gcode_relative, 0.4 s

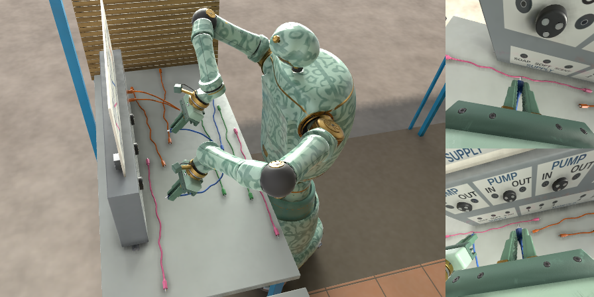R 515 0 240, 64 0 -77, 0 -100 1, 12. L 566 197 120, 63 0 -78, -1 -100 0, 12. Base. Camera 638 1000 1157, -20 -67 -71, -97 26 3

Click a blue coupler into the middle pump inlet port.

T1 G91 G1 X10.7 Y0.3 Z-2.8 A0.0 B0.0 C0.0 S0.0
T2 G91 G1 X23.6 Y-0.4 Z-31.4 A0.0 B0.0 C0.0 S0.0
